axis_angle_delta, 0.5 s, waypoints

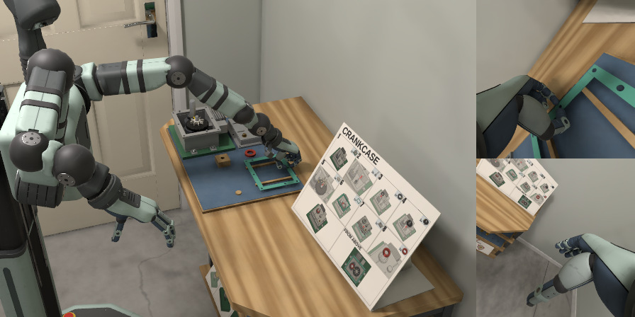R 316 -465 405, 0 0 -100, 100 0 0, 81, tips 13 -10 103, 18 89 104, 3 90 105, -11 90 102. L 692 243 16, 0 0 -100, -97 -25 0, 3, tips 14 -26 90, 15 -48 92, 5 -37 56, -8 -34 51. Base. Camera 442 -1319 1190, 5 81 -58, 100 -6 0

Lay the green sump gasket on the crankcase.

right position: 0.0 0.0 0.0
left position: 0.0 0.1 3.5; gripper: 0.0; thumb: 0.0 -0.3 -0.1; index: 0.1 0.3 -0.2; middle: 0.0 -0.1 -0.2; ring: 0.0 -0.2 -0.2
base: 0.0 0.0 0.0
